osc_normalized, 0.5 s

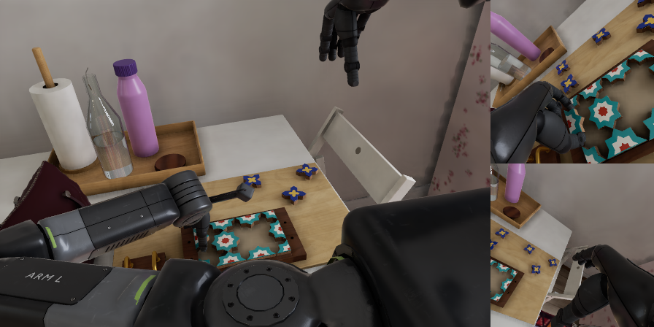R 437 22 409, 0 0 -100, 100 0 0, 96, tips 15 -12 123, 21 106 124, 4 106 125, -13 107 122, -28 104 102. L 452 288 60, 1 0 -100, -100 -7 -1, 25, tips 15 -19 125, 15 -73 125, 7 -44 63, -10 -42 56, -22 -41 51. Base. Camera -105 248 621, 82 -9 -57, -15 -99 -6

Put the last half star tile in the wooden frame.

[0.000, 0.000, 0.000, 0.000, 0.000, 0.000, -1.00, 0.000, 0.000, 0.000, 0.000, 0.000, 0.000, 0.000, 0.000, 0.000, 0.000, 0.000, 0.000, 0.000, 0.000, 0.000, -0.004, -0.011, -0.028, 0.001, 0.015, 0.015, 0.79, 0.000, 0.000, 0.000, 0.000, 0.000, 0.000, 0.000, 0.000, 0.000, 0.000, 0.000, 0.000, 0.000, 0.000, 0.000, 0.000, 0.000, 0.000]
